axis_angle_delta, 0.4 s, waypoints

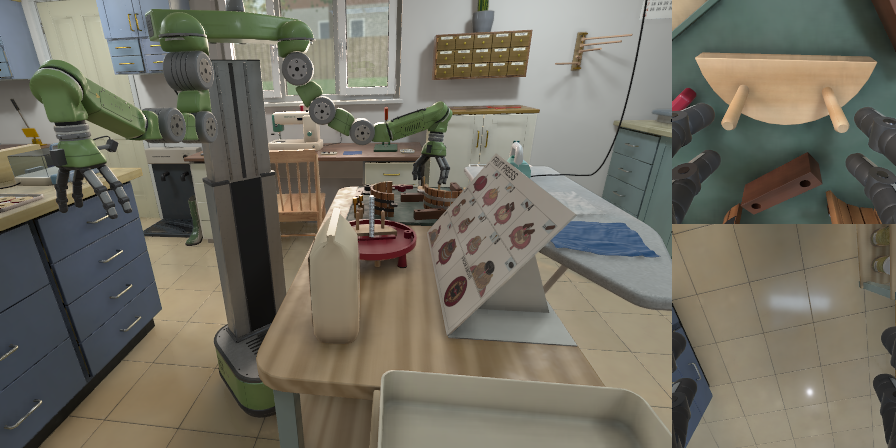R 393 -546 217, 0 0 -100, 84 55 0, 126, tips 18 -74 147, 18 74 147, -18 74 147, -18 -74 147. L 402 586 73, 3 -17 -98, 99 17 0, 94, tips 18 55 147, 18 -55 147, -18 -54 147, -18 54 147. Base. Camera 1333 -580 462, -75 55 -37, 60 80 -3

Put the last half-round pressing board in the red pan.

right position: 0.0 0.0 0.0; index: 0.0 0.0 0.0; middle: 0.0 0.0 0.0
left position: 0.0 0.0 0.0; gripper: 7.1; thumb: 0.0 -1.4 0.0; index: 0.0 1.2 0.0; middle: 0.0 1.2 0.0; ring: 0.0 -1.2 0.0
base: 0.0 0.0 0.0
